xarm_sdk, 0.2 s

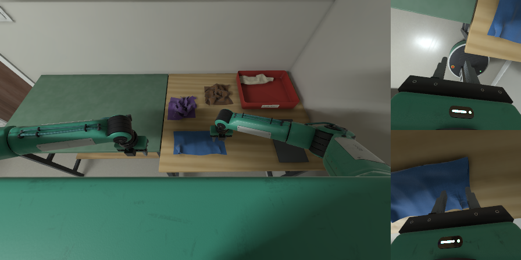R 508 -132 36, 1 -1 -100, 1 -100 1, 44. L 371 244 181, 0 1 -100, 1 -100 -1, 41. Base. Head 0 60. Camera 122 1 817, 50 0 -87, 0 -100 0
right.set_servo_cartesian([507.6, -131.6, 36.2, 179.6, -0.6, 0.4])
right.set_gripper_position(343)
left.set_servo_cartesian([370.6, 244.3, 181.3, -179.6, 0.0, 0.3])
left.set_gripper_position(319)
base.move(0.0, 0.0, 0.0)
head.move(-0.1, 59.9)

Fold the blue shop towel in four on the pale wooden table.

right.set_servo_cartesian([506.4, -131.1, 30.4, 179.6, -0.6, 0.4])
left.set_servo_cartesian([370.7, 244.3, 181.3, -179.5, 0.0, 0.3])
base.move(-0.1, 0.0, 0.0)
head.move(0.0, 60.0)
